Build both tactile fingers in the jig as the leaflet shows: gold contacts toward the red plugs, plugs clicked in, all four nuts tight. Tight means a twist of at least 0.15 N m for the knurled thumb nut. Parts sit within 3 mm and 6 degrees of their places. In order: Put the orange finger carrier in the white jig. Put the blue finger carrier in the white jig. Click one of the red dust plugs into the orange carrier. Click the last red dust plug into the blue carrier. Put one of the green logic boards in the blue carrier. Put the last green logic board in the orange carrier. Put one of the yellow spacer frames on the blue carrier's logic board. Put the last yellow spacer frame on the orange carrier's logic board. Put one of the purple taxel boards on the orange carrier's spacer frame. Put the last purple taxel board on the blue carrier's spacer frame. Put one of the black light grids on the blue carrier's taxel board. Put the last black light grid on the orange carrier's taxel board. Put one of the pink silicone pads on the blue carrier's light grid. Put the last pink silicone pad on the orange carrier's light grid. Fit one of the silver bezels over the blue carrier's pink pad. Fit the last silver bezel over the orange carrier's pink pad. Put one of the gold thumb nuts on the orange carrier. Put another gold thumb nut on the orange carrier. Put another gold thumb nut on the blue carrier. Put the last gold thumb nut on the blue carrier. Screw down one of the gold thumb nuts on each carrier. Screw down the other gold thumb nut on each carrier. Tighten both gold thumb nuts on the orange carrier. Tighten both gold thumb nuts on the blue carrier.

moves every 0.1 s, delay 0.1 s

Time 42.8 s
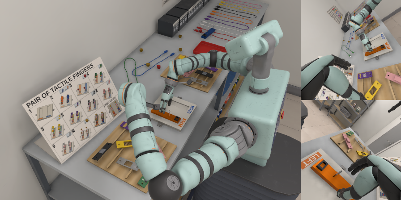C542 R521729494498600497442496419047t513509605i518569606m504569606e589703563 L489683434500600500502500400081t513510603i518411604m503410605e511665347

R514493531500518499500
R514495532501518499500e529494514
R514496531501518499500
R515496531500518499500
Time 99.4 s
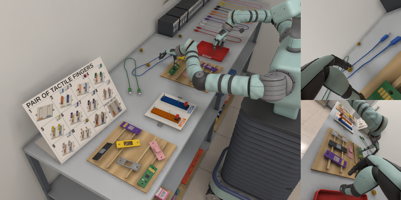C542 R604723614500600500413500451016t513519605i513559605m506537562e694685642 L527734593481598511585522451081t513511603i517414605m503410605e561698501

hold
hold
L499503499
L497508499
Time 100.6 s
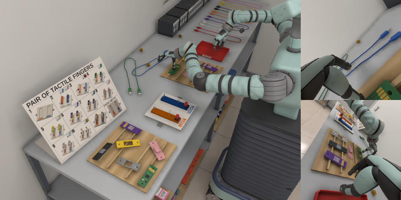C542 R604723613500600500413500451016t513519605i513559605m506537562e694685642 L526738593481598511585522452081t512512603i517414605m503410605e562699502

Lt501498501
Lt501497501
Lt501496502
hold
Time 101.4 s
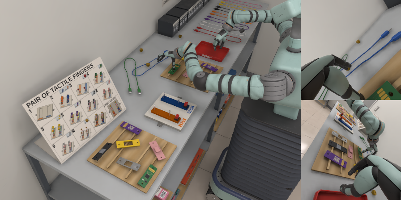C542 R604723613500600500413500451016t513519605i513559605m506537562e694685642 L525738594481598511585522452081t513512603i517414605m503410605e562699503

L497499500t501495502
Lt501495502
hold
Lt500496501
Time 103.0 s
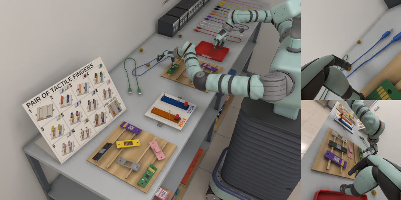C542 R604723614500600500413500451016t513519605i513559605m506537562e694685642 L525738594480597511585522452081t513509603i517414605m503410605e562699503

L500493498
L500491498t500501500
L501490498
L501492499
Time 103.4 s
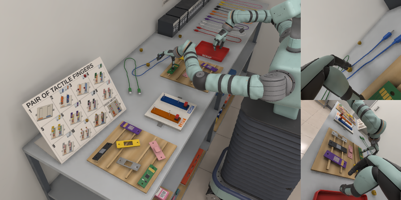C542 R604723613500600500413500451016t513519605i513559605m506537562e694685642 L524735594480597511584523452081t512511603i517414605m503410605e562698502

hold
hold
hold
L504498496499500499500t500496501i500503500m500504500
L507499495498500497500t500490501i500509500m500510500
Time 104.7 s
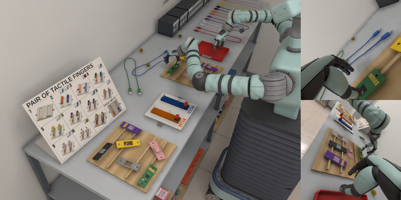C542 R604723614500600500413500451016t513519605i513559605m506537562e694685642 L534735589495600503586506449045t513488604i518431605m503430605e561698500

L505499497t500499500i500502500m500502500
Lt500493499i500505499m500503499
Lt500505500i500497500m500499500
L500498498
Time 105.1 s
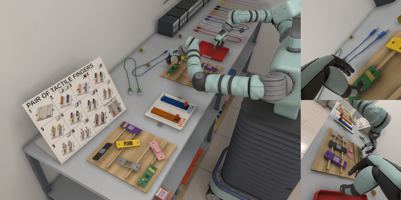C542 R604723614500600500413500451016t513519605i513559605m506537562e694685642 L536735588497600501586503449035t513483604i518437605m503435605e561698500

hold
hold
hold
L500498498
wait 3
L501505498
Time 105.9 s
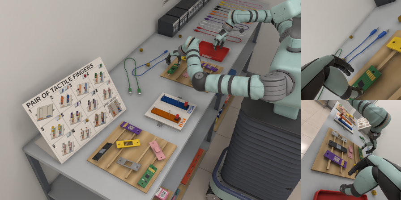C542 R604723614500600500413500451016t513519605i513559605m506537562e694685642 L535735588497600501586503449041t513487604i518434605m503434605e560698500

L501511498
L500513498
L500511498
L501508498
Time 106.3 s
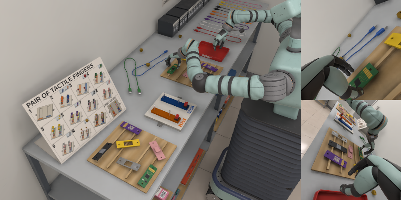C542 R604723614500600500413500451016t513519605i513559605m506537562e694685642 L535740588497600501586503449041t513487604i518434605m503434605e561701500

L501505499
hold
hold
hold
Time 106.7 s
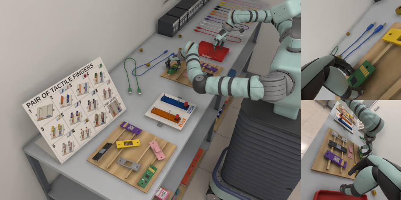C542 R604723614500600500413500451016t513519605i513559605m506537562e694685642 L535742588497600501586503449041t513487604i518434605m503434605e562701500

L501499499500500499500t500494500i500505500m500505500
Lt500489500i500511500m500511500
Lt500494500i500507500m500506500
Lt500496500i500502500m501500500
Lt501490498i500503499m500500499
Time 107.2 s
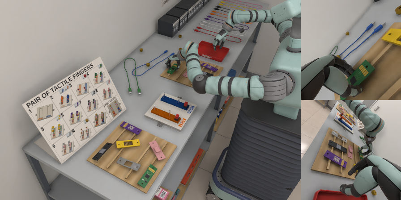C542 R604723614500600500413500451016t513519605i513559605m506537562e694685642 L536742588498600501586502449031t513483605i518440606m503440605e562701500

Lt501484496i500507498m500502498
Lt501486497m500504499
Lt501486497i500510498m500506499
L501497498
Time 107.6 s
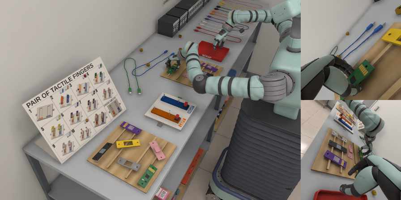C542 R604723614500600500413500451016t513519605i513559605m506537562e694685642 L536742588498600501586502449030t513480604i518439605m503438605e562701500

L501495498
L501491499
L501487499
L500482498
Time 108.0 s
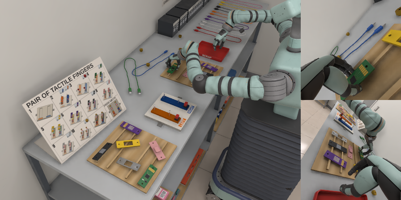C542 R604723614500600500413500451016t513519605i513559605m506537562e694685642 L536740588498600501586502449029t513481604i518439605m503439605e561700500

L500479498
L500485499
hold
L501498498
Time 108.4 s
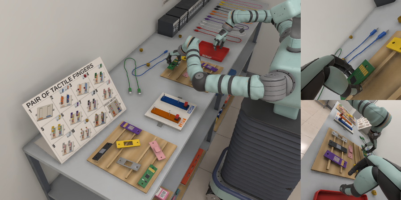C542 R604723614500600500413500451016t513519605i513559605m506537562e694685642 L536734588498600501586502449029t513481604i518439605m503439605e561698500

L501498498
L501497498
L500492497500504500500
L500487494500508500500
L499486485500512500500
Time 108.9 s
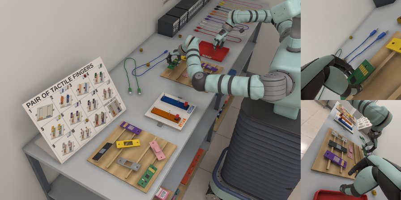C542 R604723614500600500413500451016t513519605i513559605m506537562e694685642 L536732587498600501584502445029t513481604i518439605m503439605e559697498

L498487475500516500500
L497492469500518500500e486499463
L497496467500519500500
L497498467500519499500
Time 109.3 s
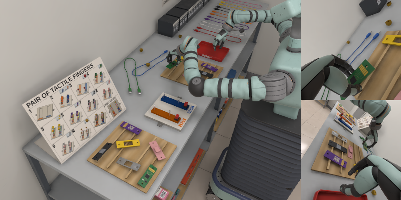C542 R604723613500600500413500451016t513519605i513559605m506537562e694685642 L534728577498600501568503427029t513481604i518439605m503439605e553697483

L498499467499518499500
L498499467499518500500
L497499467500519500500
L497499467500519499500
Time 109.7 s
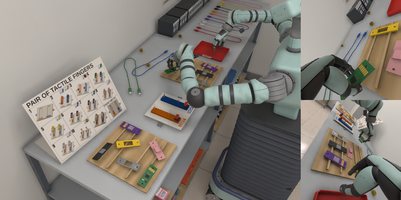C542 R604723614500600500413500451016t513519605i513559605m506537562e694685642 L533728563498600502545502411029t513481604i518439605m503439605e552698467

L497498466500519499500
L497498466499519500500
L497499467499519500500
L497499467500519499500
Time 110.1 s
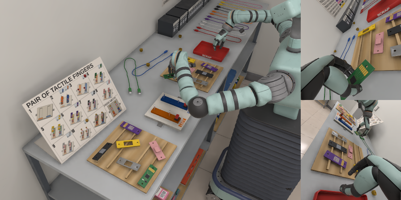C542 R604723613500600500413500451016t513519605i513559605m506537562e694685642 L532728549498600502518502402029t513481604i518439605m503439605e552698454

L497499467500518499500
L498499467499518500500
L498499467499519500500
L497499467500519500500
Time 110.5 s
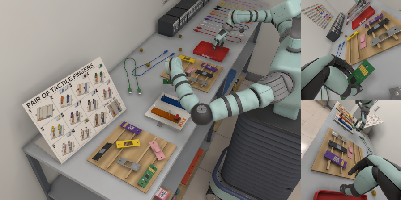C542 R604723613500600500413500451016t513519605i513559605m506537562e694685642 L530728535498600502489502401029t513481604i518439605m503439605e554697444

L497499467500519500500
L497500468499519499500
L498500470499518499500
L499502476499514500500
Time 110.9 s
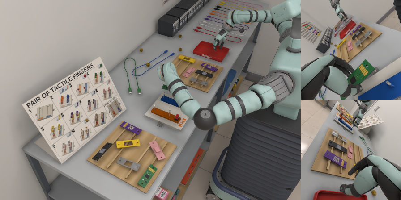C542 R604723613500600500413500451016t513519605i513559605m506537562e694685642 L529728521499600502462502408029t513481604i518439605m503439605e556696438

L499503484500510500500
L500502492
hold
L501499499499500500500
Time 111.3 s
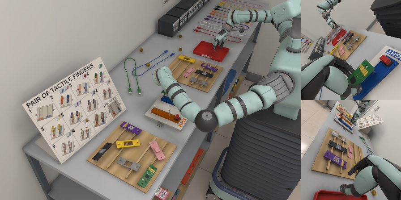C542 R604723613500600500413500451016t513519605i513559605m506537562e694685642 L528730515500600503451502413029t513481604i518439605m503439605e557697437

hold
hold
L501501499500501500500
L501503499499501500500
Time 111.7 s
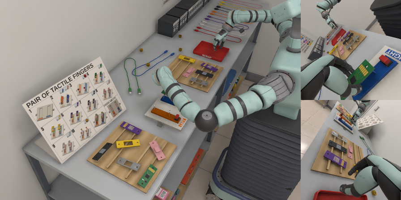C542 R604723613500600500413500451016t513519605i513559605m506537562e694685642 L528730515500600502450502413029t513481604i518439605m503439605e556697437

L501503500
L501502500
L502501500
hold
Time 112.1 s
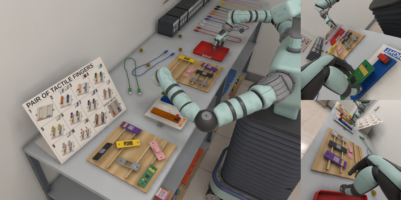C542 R604723613500600500413500451016t513519605i513559605m506537562e694685642 L528732515500600501450501413029t513481604i518439605m503439605e556697438

Lt502485496i499510498
L501499498
hold
L500499499
hold
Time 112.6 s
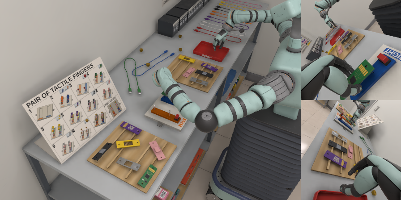C542 R604723613500600500413500451016t513519605i513559605m506537562e694685642 L528732515500600501450501413029t513481604i517439605m503439605e557697438

L500499500
L500500500
L501500500
L502499499
